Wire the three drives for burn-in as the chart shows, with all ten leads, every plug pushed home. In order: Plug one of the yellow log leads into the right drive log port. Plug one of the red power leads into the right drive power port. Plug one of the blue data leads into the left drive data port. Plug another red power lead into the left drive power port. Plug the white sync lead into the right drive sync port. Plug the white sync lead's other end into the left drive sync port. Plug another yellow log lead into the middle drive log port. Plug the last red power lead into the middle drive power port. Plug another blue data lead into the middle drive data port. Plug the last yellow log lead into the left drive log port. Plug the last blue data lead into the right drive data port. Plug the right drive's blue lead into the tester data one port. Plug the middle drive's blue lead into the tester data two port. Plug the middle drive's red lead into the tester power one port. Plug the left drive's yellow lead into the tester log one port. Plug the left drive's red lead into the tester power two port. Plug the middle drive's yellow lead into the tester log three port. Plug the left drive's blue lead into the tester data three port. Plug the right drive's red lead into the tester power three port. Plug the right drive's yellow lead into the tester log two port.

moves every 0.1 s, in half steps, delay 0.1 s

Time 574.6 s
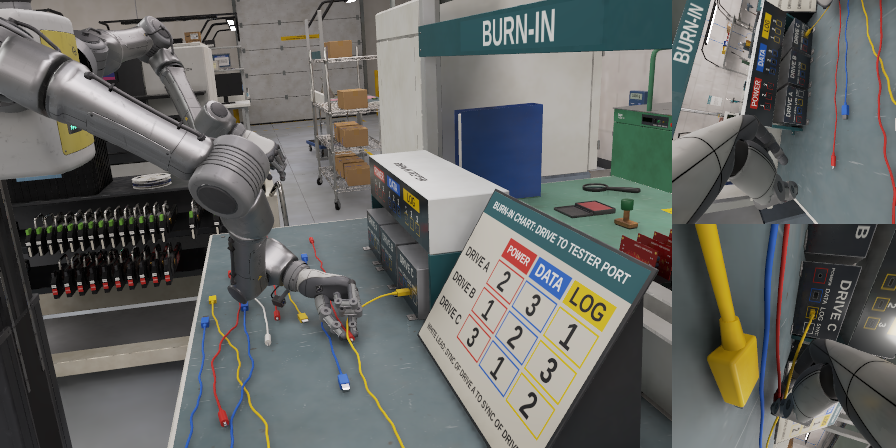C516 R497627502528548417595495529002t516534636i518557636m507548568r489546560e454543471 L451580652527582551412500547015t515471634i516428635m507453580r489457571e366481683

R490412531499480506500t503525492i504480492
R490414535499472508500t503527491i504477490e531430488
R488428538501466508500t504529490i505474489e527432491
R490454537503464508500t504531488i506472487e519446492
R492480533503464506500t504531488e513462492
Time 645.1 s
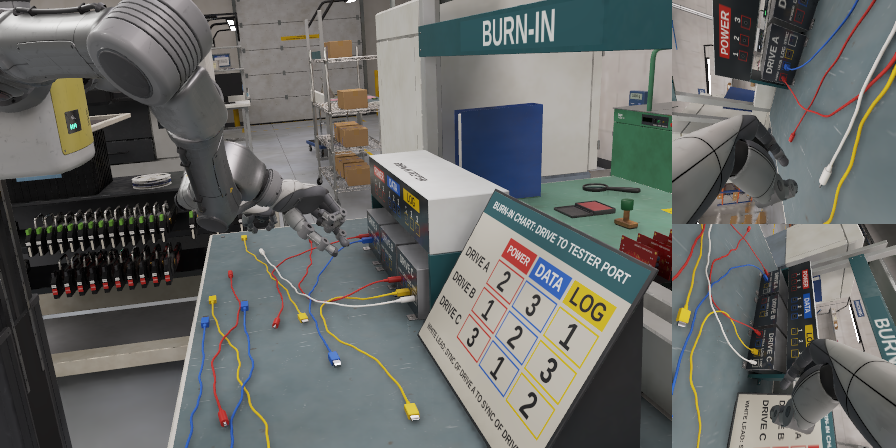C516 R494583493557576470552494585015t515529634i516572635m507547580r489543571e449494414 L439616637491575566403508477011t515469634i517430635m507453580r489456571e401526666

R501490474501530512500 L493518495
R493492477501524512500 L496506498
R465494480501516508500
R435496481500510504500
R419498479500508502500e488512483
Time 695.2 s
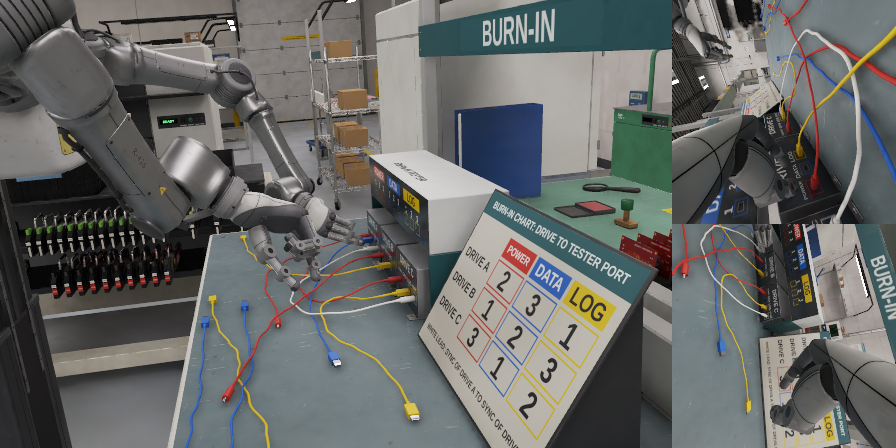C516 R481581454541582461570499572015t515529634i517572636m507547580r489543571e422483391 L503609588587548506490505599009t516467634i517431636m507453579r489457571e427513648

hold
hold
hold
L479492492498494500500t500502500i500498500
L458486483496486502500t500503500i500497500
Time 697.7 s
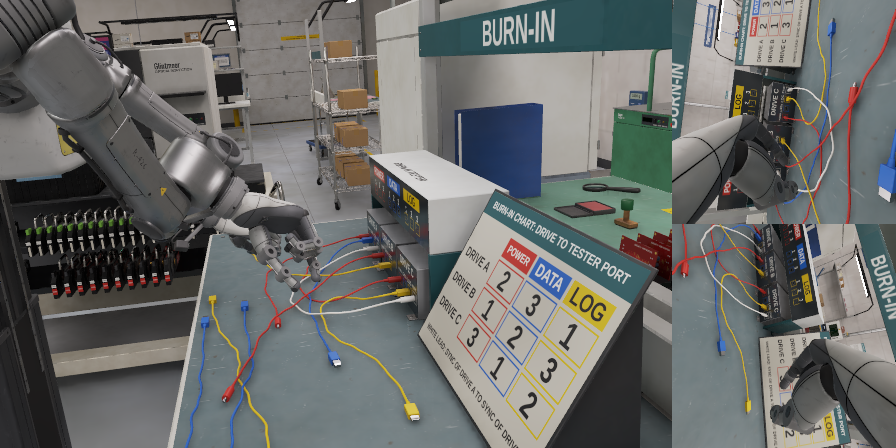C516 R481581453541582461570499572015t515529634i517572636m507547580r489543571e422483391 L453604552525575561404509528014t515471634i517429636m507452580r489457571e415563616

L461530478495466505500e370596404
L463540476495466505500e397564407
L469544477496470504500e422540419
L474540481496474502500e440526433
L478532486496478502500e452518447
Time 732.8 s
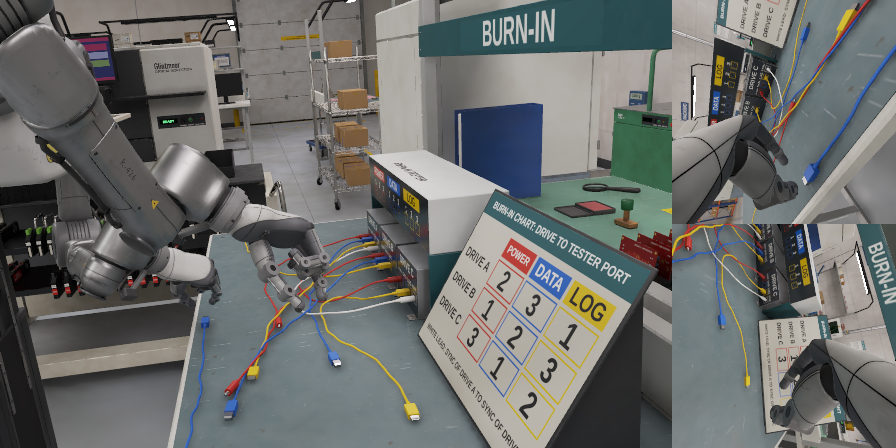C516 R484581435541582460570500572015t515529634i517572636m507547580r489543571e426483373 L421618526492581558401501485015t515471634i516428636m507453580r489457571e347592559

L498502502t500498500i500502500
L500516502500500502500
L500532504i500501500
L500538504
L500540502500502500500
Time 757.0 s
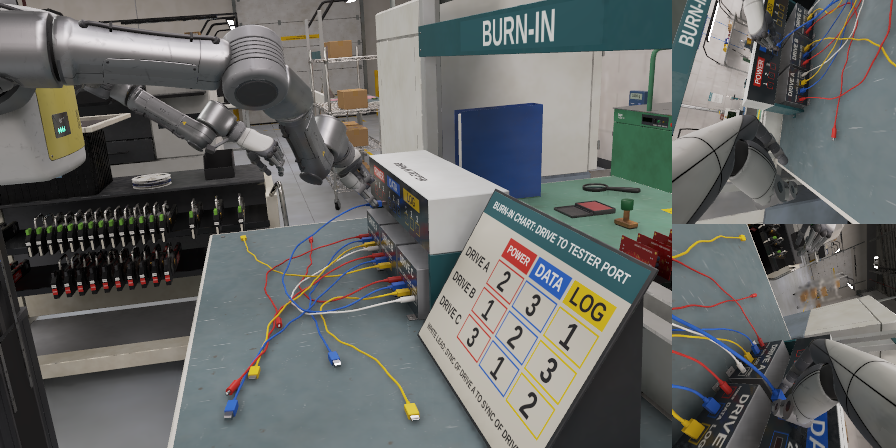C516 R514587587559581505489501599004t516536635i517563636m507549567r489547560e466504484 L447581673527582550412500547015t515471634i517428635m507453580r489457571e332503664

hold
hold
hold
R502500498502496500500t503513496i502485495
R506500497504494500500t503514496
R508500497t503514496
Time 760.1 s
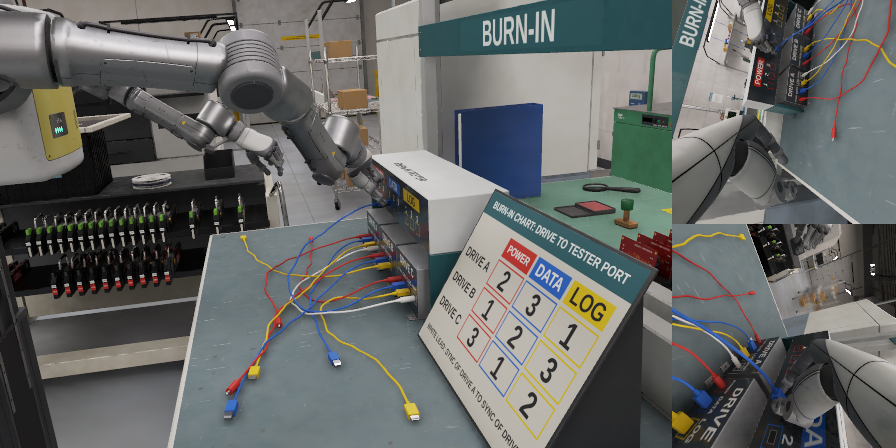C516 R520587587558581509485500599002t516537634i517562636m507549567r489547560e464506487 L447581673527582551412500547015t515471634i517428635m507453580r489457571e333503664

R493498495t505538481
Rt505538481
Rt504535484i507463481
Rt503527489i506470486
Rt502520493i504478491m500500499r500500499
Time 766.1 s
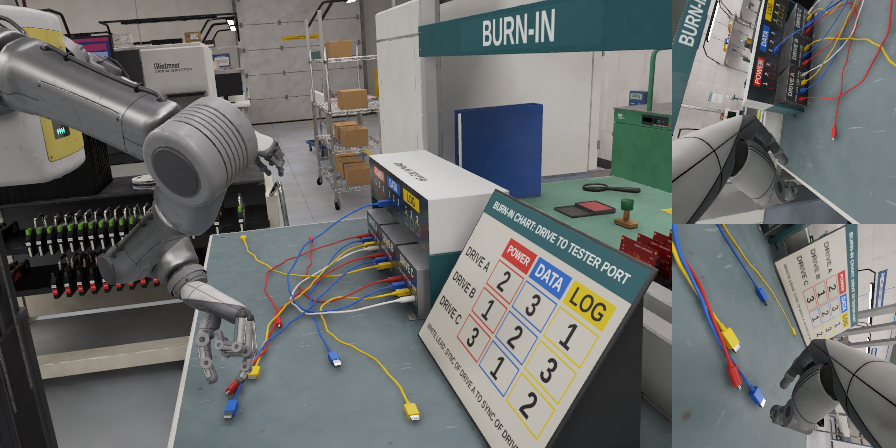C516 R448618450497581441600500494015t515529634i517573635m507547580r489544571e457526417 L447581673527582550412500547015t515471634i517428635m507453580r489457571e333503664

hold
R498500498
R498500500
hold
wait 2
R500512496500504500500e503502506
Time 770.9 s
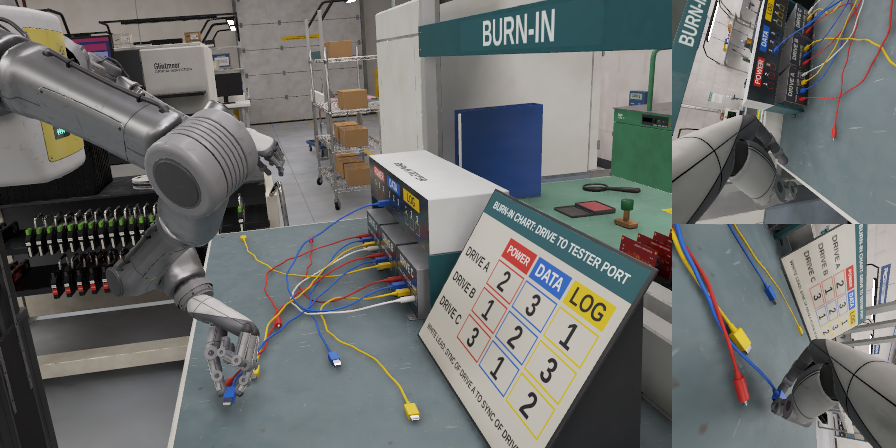C516 R450622452496582443600500494003t516537634i517563635m507549568r489546560e457528419 L447581673527582551412500547015t515471634i517428635m507453580r489457571e333503664

R547432543504478500500t500518494i503483494e525432511
R551452542504482500500t499520493i503480492e520446516
R553462540504482500500t499521493e516452516
R550462547504480500500t498513496i502487495e516452520
R540464566504474498500t497512496i502488496e520458536
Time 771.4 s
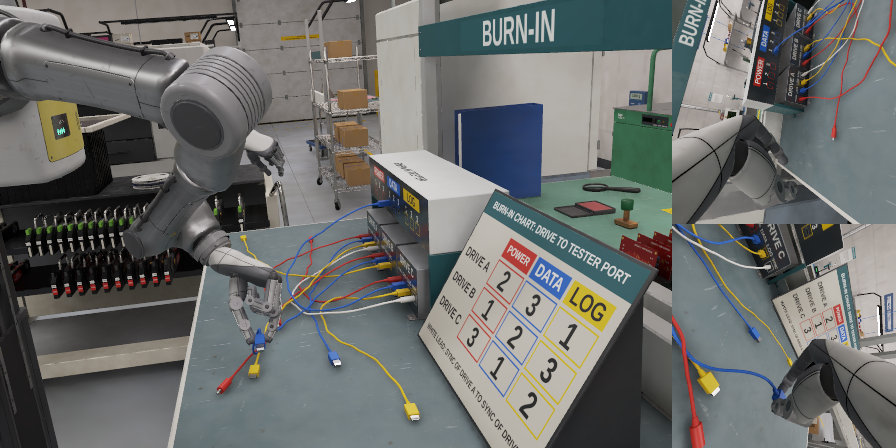C516 R462607463507584447599500513003t516537634i517563635m507549568r489546560e463511421 L447581673527582550412500547015t515471634i517428635m507453580r489457571e333503664

R530468583504468496500t496512496e520472550
R519470592505464495500t496512496e518476552
R509474592505464495500t496514495i502487495e517478556
R505476590505464495500t496517494i503484494
R500476589505464495500t496519494i503481493
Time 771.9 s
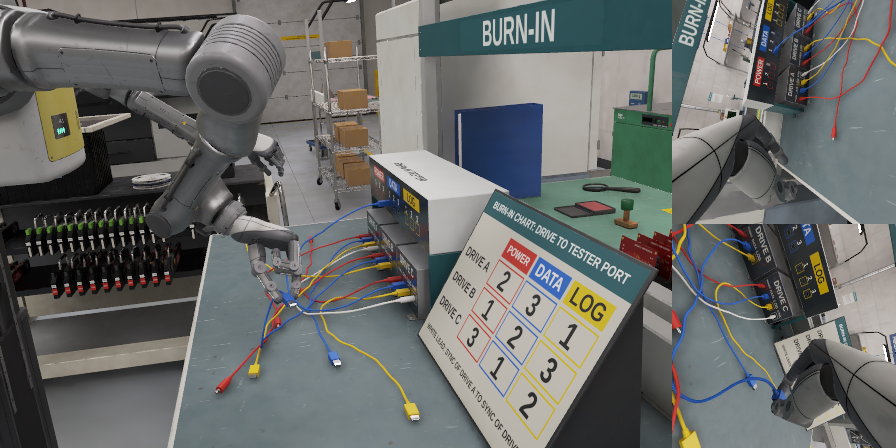C516 R471598487525585455590496543004t516536634i517563635m507549568r489546560e469503437 L447581673527582550412500547015t515471634i517428635m507453580r489457571e332503664

R494476587506462497500t496522493i503479492e508484549
R496476587506462497500t496524491i504477490e508476549
R510474589505464495500t496526490i504476489e506472550
R527474591505464495500t496526490e505464542
R535476595506464497500t496526490i503477490e505464540
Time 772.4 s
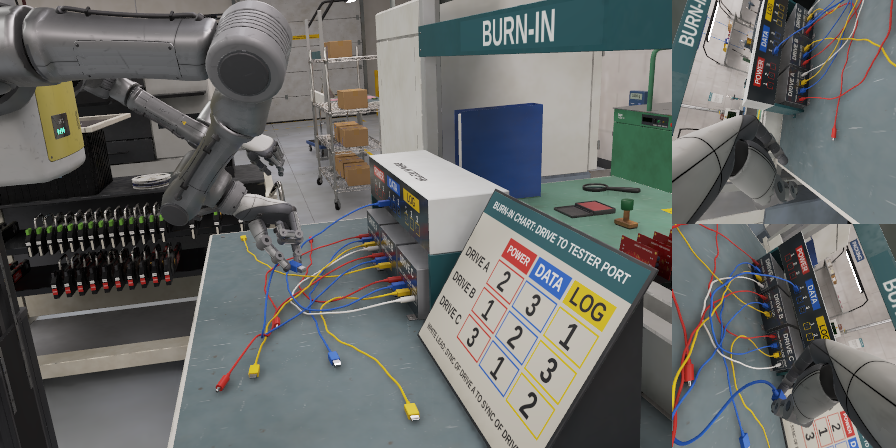C516 R472592509540586467573492568003t516536634i519562635m507548568r489546560e471498448 L447581673527582551412500547015t515471634i517428635m507453580r489457571e332503664

R539476594506464497500t495525490i498479491e502470532
R541474592506464497500t496525490i500478490e501472526
R541472592506464497500t495525490i505476489e499472528
R539476592506464497500t495525490i505475489e499484526
R541474594505462495500t494525490e499488524
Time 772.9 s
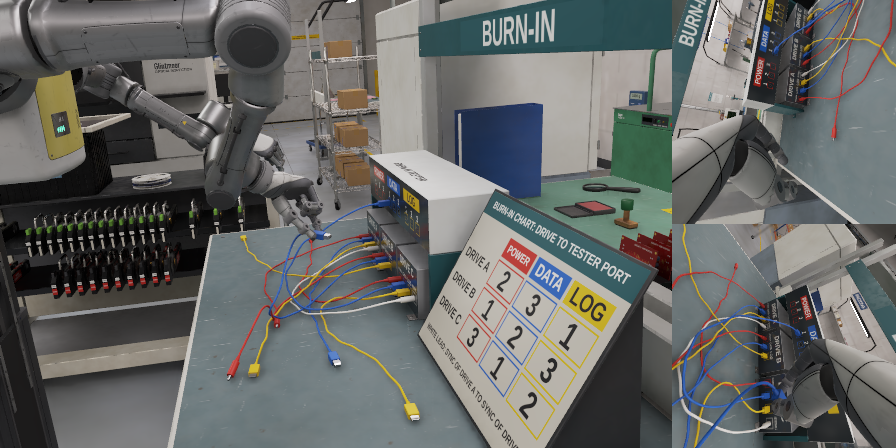C516 R483587535550585484547488587003t516537634i517563635m507548568r489546560e471490457 L447581673527582551412500547015t515471634i517428635m507453580r489457571e332503664

R545476593505462495500t494525490e499494524
R547484589504462498500t494525490e497504529
R552496585500462496500t494526490e498518530
R557508578497462494500t493526490e498532534
R560516569493464495500t493526490e494542539
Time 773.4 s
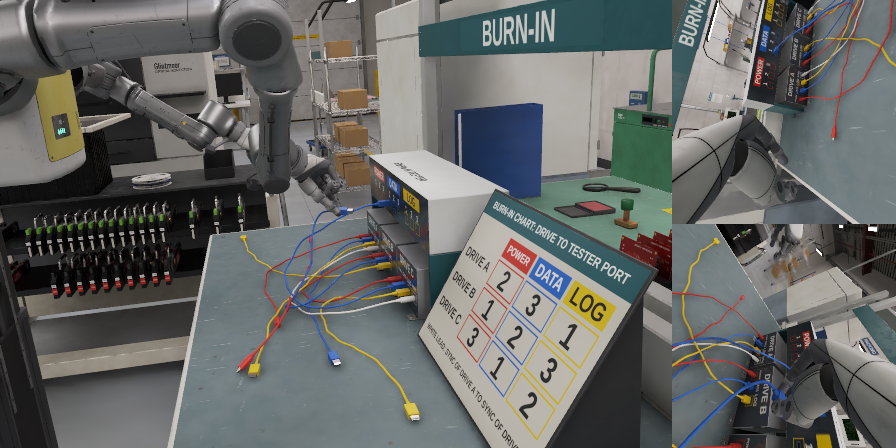C516 R495583561556583503515486598003t516536634i517562635m507548568r489546560e470488466 L447581673527582550412500547015t515471634i517428635m507453580r489457571e332503664

R561520557489470495500t493526490
R559516539485480496500t493526490
R553508524483488496500t493526490
R542500511486496498500t493526490
R527496505490500499500t493526490
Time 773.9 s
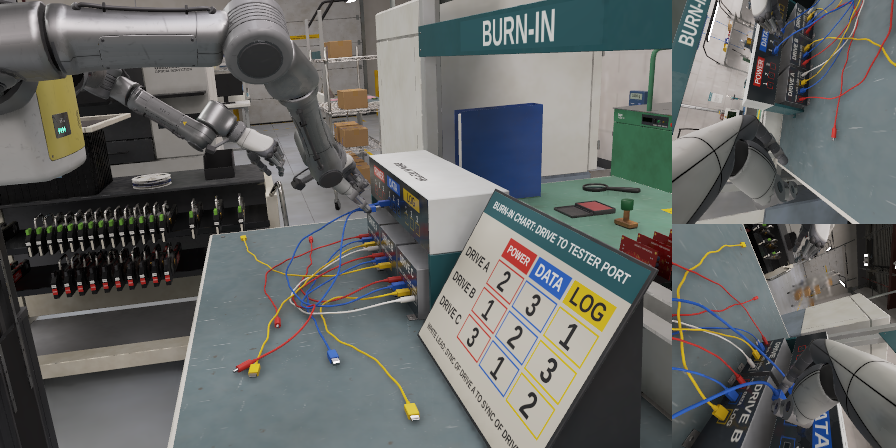C516 R511587575558581506492498600003t516536634i517562635m507548568r489546560e468494478 L448581673527582550412500547015t515471634i517428635m507453580r489457571e332503664

R512496501t493526490
Rt493525490i505477489
Rt494518494i503484494
Rt496513496i502490496
Rt496513496
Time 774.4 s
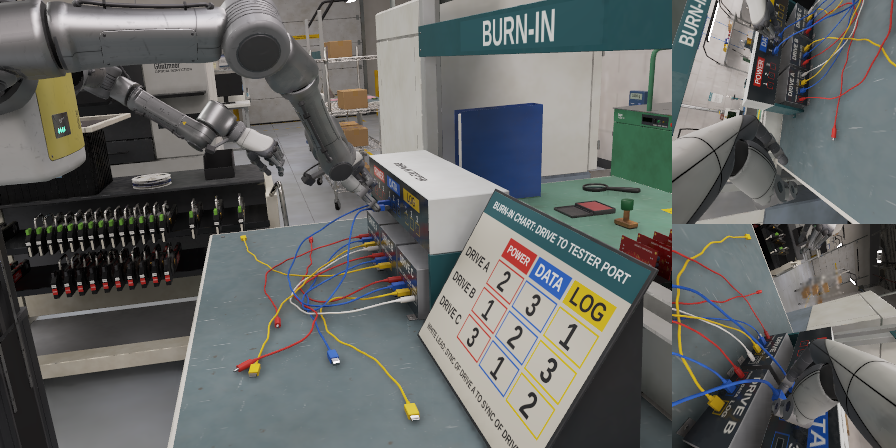C516 R515587576558581503491503600003t516536634i517562635m507548568r489546560e467492483 L447581673527582550412500547015t515471634i517428635m507453580r489457571e332503664

Rt496513496
R500498498500498498500t496514496i502487496
R504498498502494498500t496514496
R510498497504494500500t495515496
R511500495502496500500t495515495i502486495
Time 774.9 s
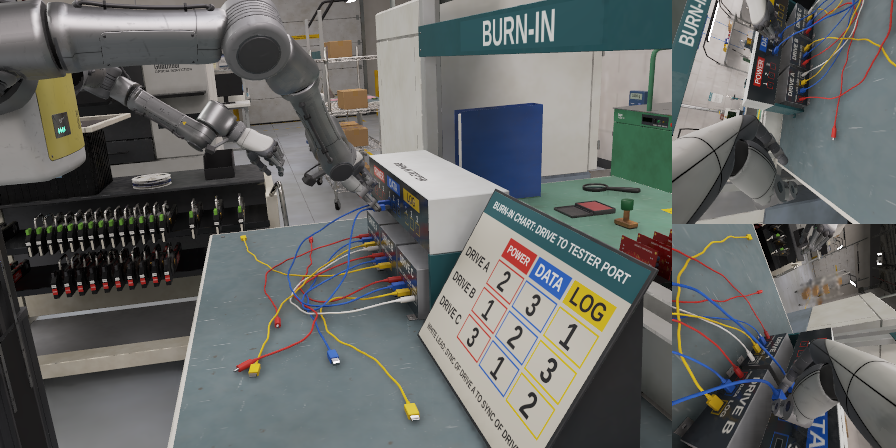C516 R516587577559581504490503599004t516536634i517563635m507549568r489546560e467493482 L447581673527582550412500547015t515471634i517428635m507453580r489457571e332503664

R510498497t495515495
R506498499t495514495
R506496499t495514495
R508496499t495514495
R508498499t496515495
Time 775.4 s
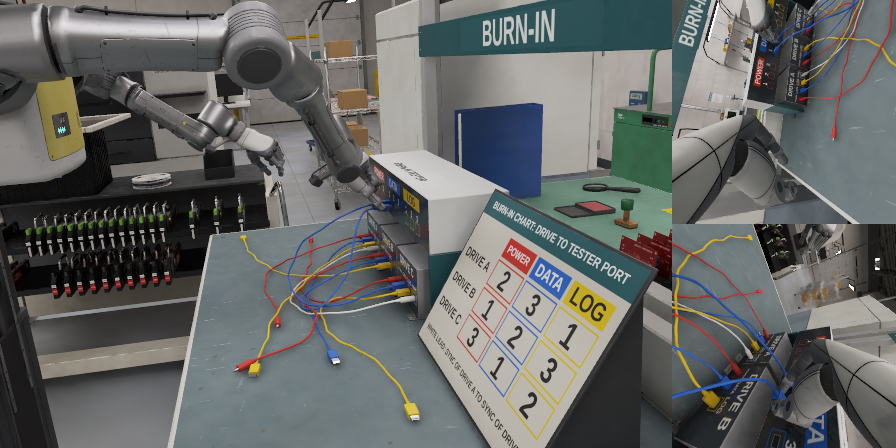C516 R518587577559581506488502599004t516536634i517563635m507548568r489546560e467496481 L447581673527582550412500547015t515471634i517428635m507453580r489457571e332503664

Rt496518494i503483494
Rt496521493i504480492
Rt496524491i504478490
R504498498t496527490i503476489
Rt497530488i501474488
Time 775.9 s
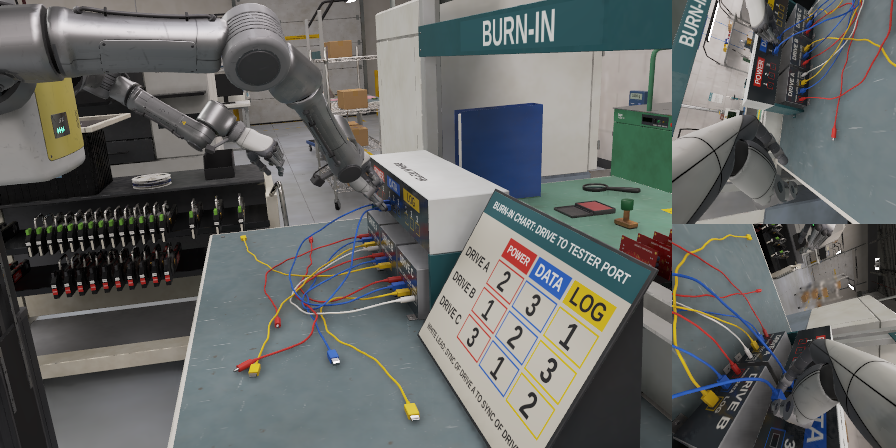C516 R519587577559581506488502599003t516536634i521562635m507549568r489546560e467497481 L447581673527582551412500547015t515471634i517428635m507453580r489457571e332503664

Rt497530488i500476489
Rt498536483i503469483
R508498499502498500500t499539481i505465480
R514498498502496500500t499539481i506464479
R518496498t499539481
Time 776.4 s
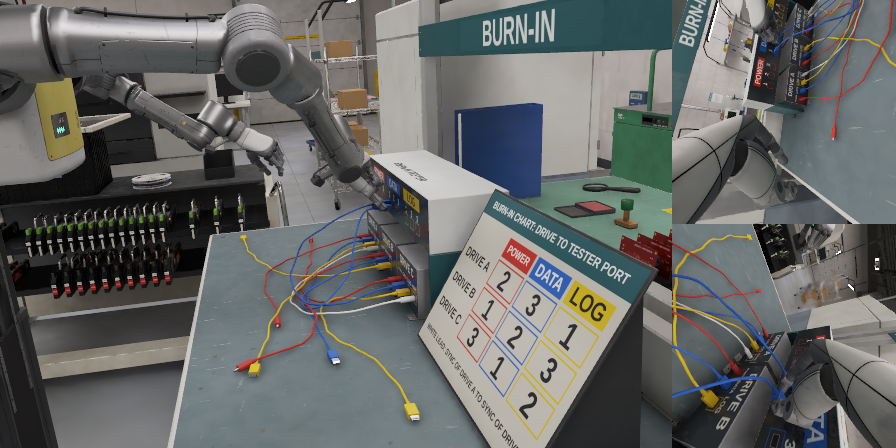C516 R519587577558581506487501599002t516537634i518562635m507548568r489546560e467498481 L447581673527582550412500547015t515471634i517428635m507453580r489457571e332503664

R518498498502498498500t498539481
R520498500504498498500t498539481
R522498499502498500500t498539481
R520500500498502498500t505539481i506465481
R514500502496506498500t505539481
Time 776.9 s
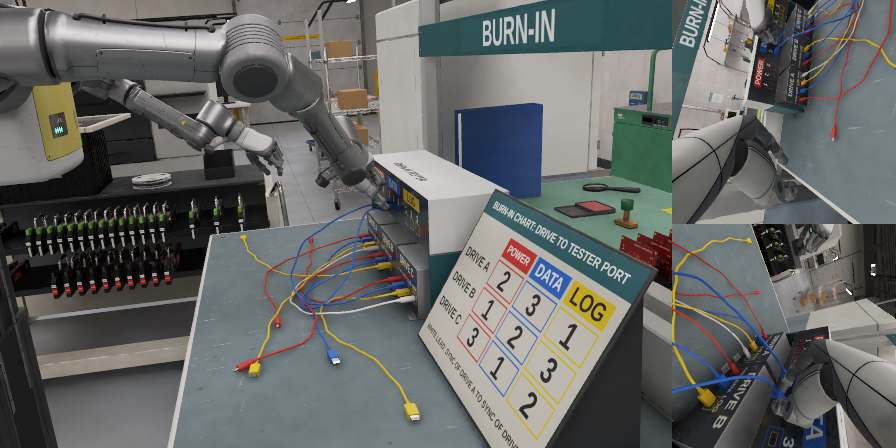C516 R521587577558581509485500599002t516537634i519562635m507549568r489546560e467501479 L447581673527582551412500547015t515471634i517428635m507453580r489457571e333503664

R502496500t505539481
R498496496t505539481
R496496496t505539481i507465480
R494496497t505539481
R494496497t505539481
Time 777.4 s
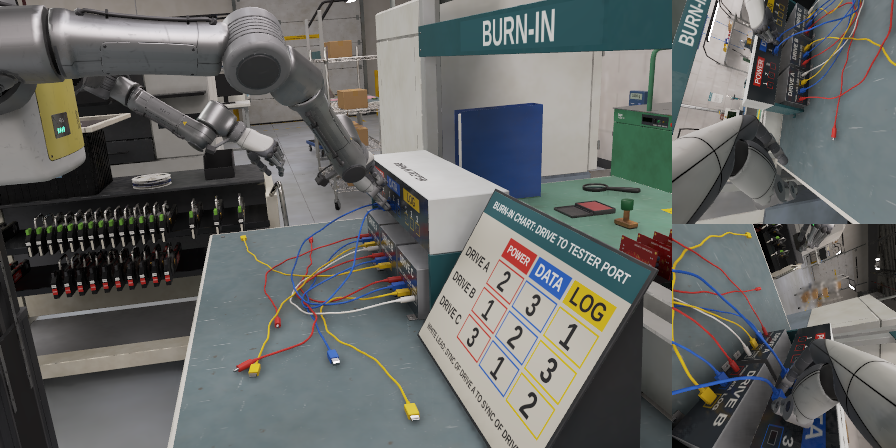C516 R521587577559581506487502599002t516537634i518562635m507548568r489546560e467498481 L448581673527582550412500547015t515471634i517428635m507453580r489457571e333503664

R494496497t504535485i506469484
Rt503527490i505476489m500501499r500501499
Rt503528489i505475488
Rt502519493i503482493
Rt500505499i501496499m500499501r500499501
R494492497t500500499i501500500
R485478496t500499500i500501500
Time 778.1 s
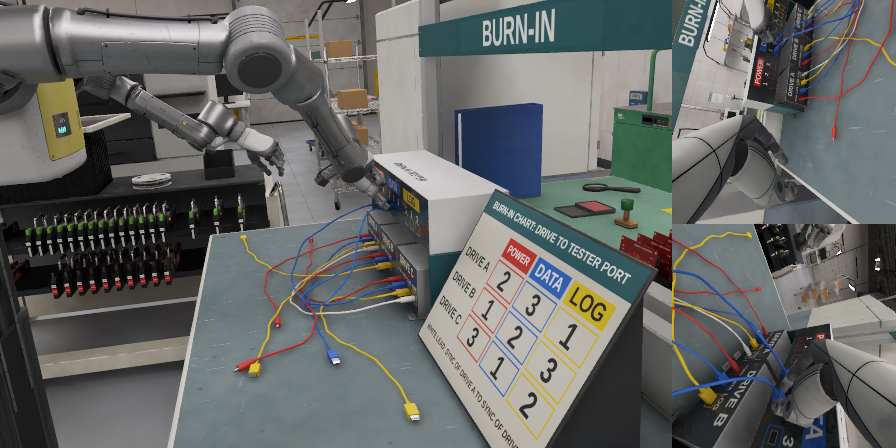C516 R521587577559581506487502599004t516536634i517563635m507549567r489547559e467498481 L448581673527582550412500547015t515471634i517428635m507453580r489457571e332503664

R473464493
R459452491t500499500i500500499
R450450490t499497500i499504500m500500503r500499504
R455454491t499496500i499505500m500500505r500499506
R465466492m500497506r500499507
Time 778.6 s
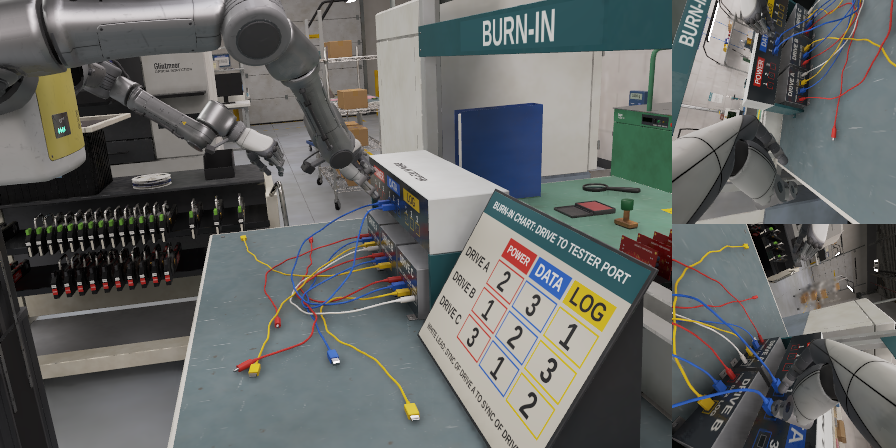C516 R512577576559580506487502599008t516534634i517566635m507548569r489545562e467482479 L447581673527582550412500547015t515471634i517428635m507453580r489457571e332503664

R481482494m500499507r500499506
Ri500501500m499501505r500499505
Rm499501505r500499503
hold
Rm500500502 B500501500
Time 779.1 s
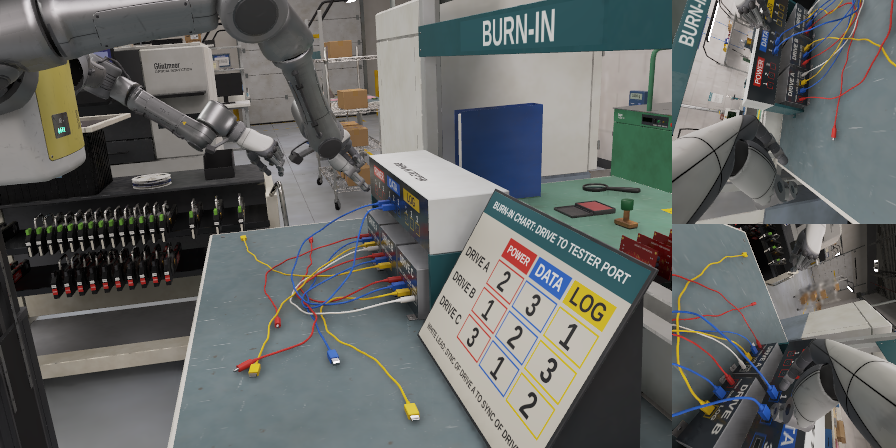C516 R509574575559581506487502599011t515531634i517570635m507548577r489544570e467479479 L448581673527582550412500547015t515471634i517428635m507453580r489457571e332503664

Rm500500502r500500501 B500510500
Rm500500501 B500523500
B500535500
B500540500
B500539500
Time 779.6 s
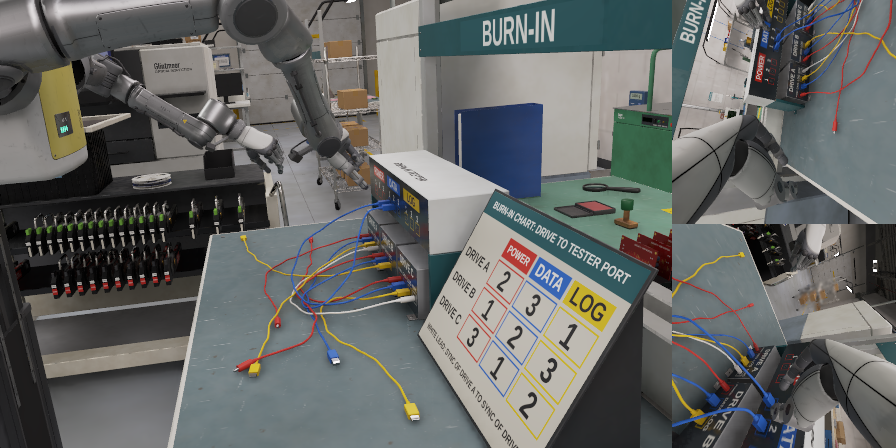C516 R508574582559581506487501599011t515531634i517570635m507547580r489544571e466479488 L446581680527582551412500547015t515471634i517428635m507453580r489457571e331503672

B500531500
R498496486 B500518500
hold
hold
hold
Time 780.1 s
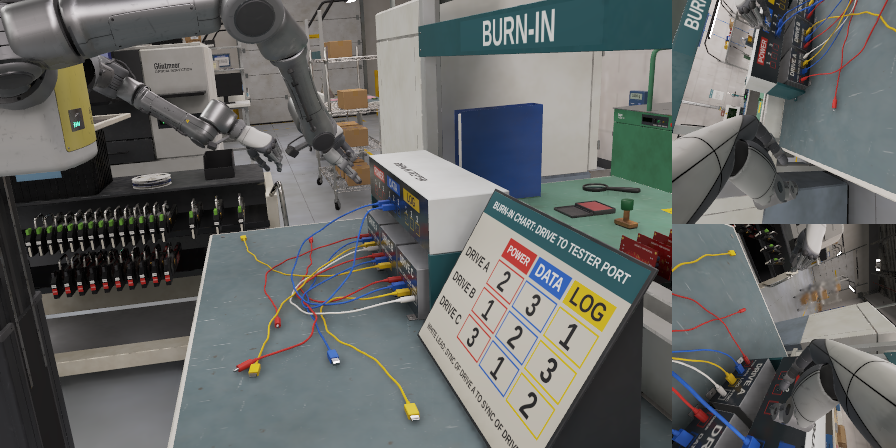C516 R506574597559581505488502599011t515531634i517570635m507547580r489544572e464479499 L444582695527582550412500547015t515471634i517428635m507453580r489457571e329503685

hold
hold
hold
hold
hold
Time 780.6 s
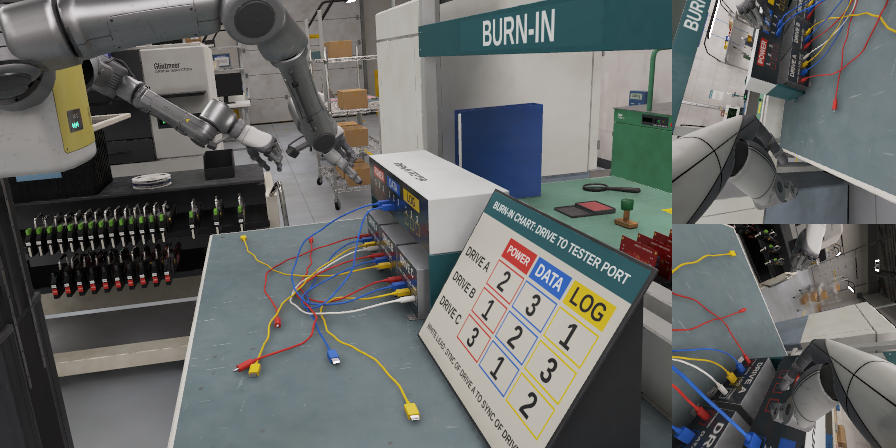C516 R506574597559581506487502599011t515531634i517570635m507547580r489544572e464479501 L444582695527582550412500547015t515471634i517428635m507453580r489457571e329503685

hold
hold
R482494488500508500500t500499500i500501500
R465492474500516498500
R445486458500524498500
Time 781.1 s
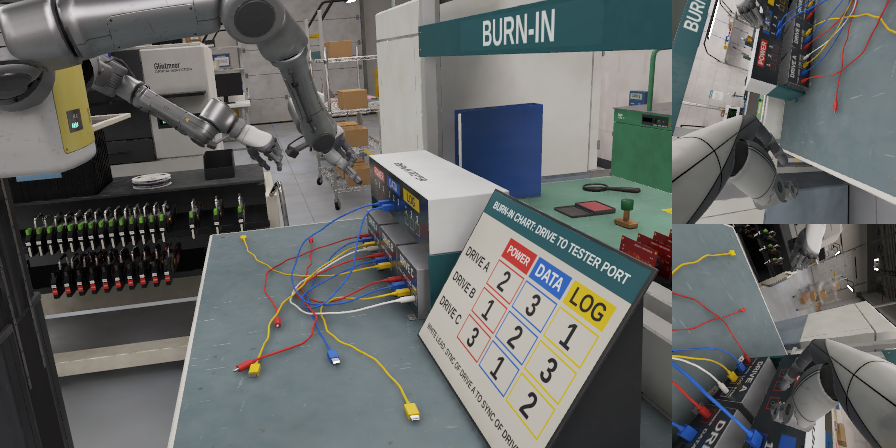C516 R505574595559581505489502599011t515531634i517570635m507547580r489544572e464478500 L444581694527582551412500547015t515471634i517428635m507453580r489457571e329503685

R435484445500530498500
R430484436498536498500
R432488431498538496500e486460514
R440494433498538496500e498492498
R450502433498540498500e504506496
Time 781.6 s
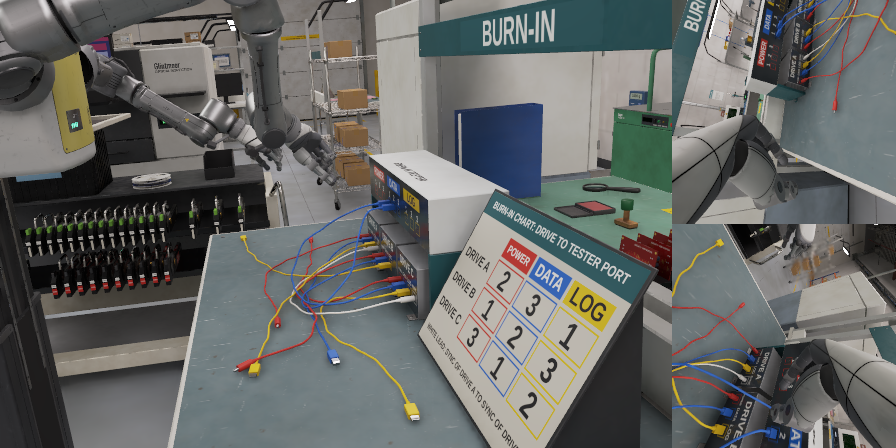C516 R489570581559580489517502599012t515530634i517571635m507547580r489544572e460464502 L444581694527582550412500547015t515471634i517428635m507453580r489457571e329503685

R462510434496540498500
R468514433496538496500
R472518435498538496500
R476518434498540496500e500516514
R478520434498540496500e500518516
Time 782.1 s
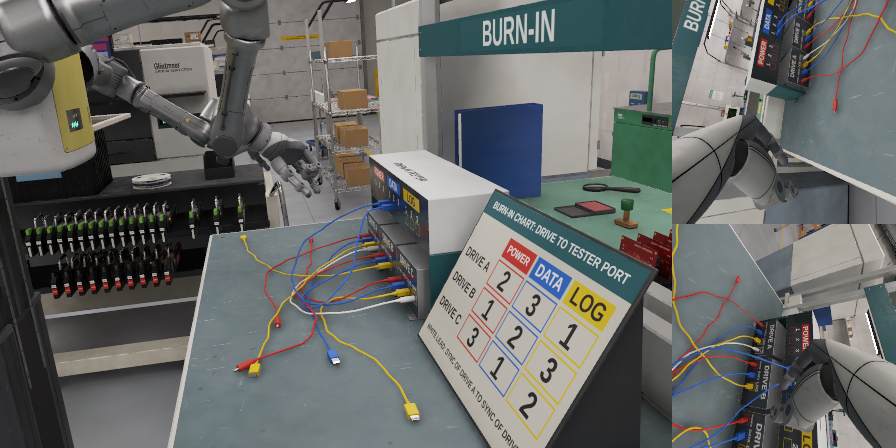C516 R479573563553578468549502587012t515530634i517571635m507547580r489544572e461466500 L444581694527582550412500547015t515471634i517428635m507453580r489457571e329503685

R480520434498538496500e501522512
R480522434498538498500e501524512
R478522434498540498500
R478520434498540496500
R478520434498538496500
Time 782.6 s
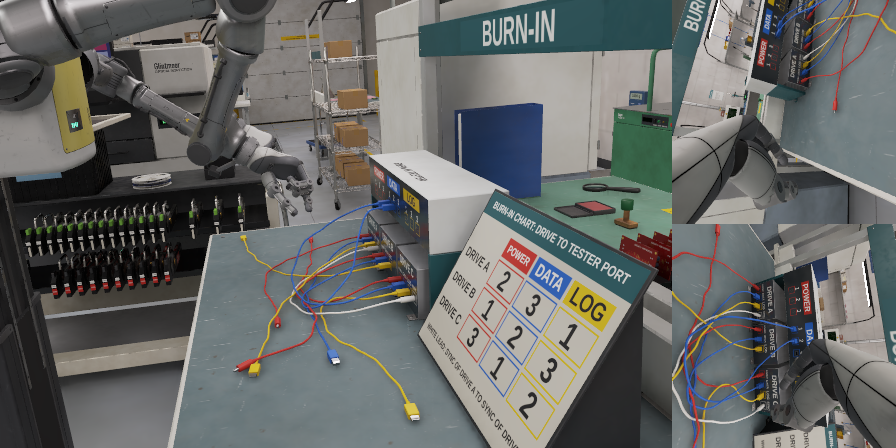C516 R474579545540577451576501565012t515530634i517571635m507547580r489544572e462471502 L444581694527582550412500547015t515471634i517428635m507453580r489457571e329503685

R480520432498538496500
R480522432498540498500e507530491
R482522432498540498500e507530489
R482520434498540496500e507526489
R480520432498538496500
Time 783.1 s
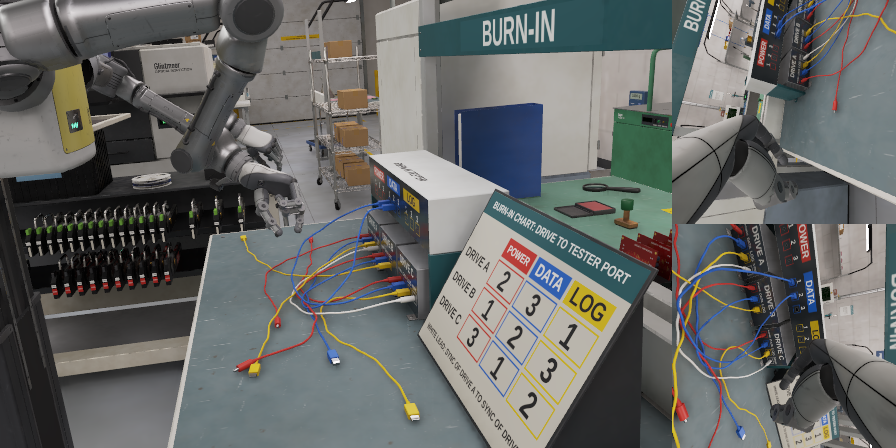C516 R468584527523576439594500535012t515530634i517571635m507547580r489544572e464479498 L444581694527582550412500547015t515471634i517428635m507453580r489457571e329503685

R480520432500538498500
R480520432500538498500e506518481
R482520430498540498500e503516488
R480522432498540498500e505520477
R480522432500538498500
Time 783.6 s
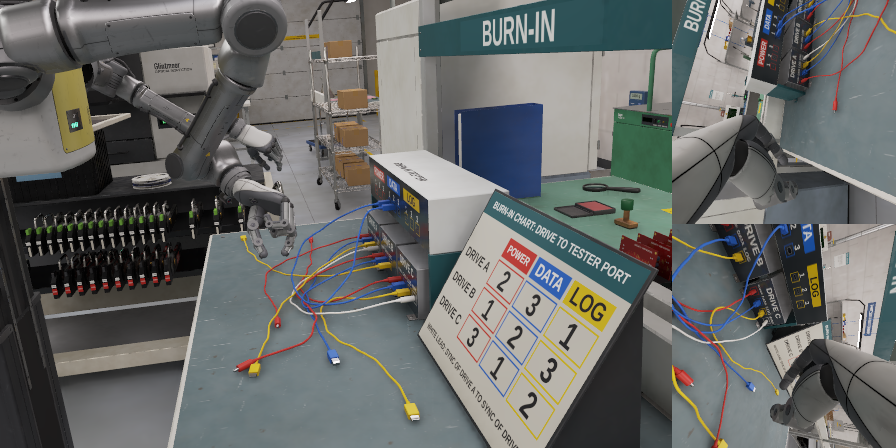C516 R463589509502575434600498501012t515530634i517571635m507547580r489544572e466484493 L444581694527582550412500547015t515471634i517428635m507453580r489457571e329503685

R482524434500538498500
R483528438498538496500
R483536444498538496500
R486542451498538498500
R487550459500538498500
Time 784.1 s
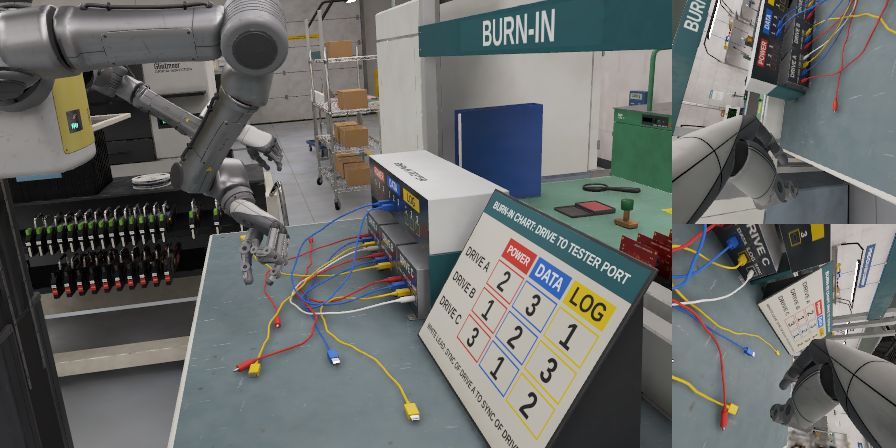C516 R458597493481575436594495467012t515530634i517571635m507547580r489544572e468492482 L444581694527582550412500547015t515471634i517428635m507453580r489457571e329503685

R488554463500538496500e498556464
R488556465500536498500
R490556467500534498500
R491550473500530498500
R491540477500526498500
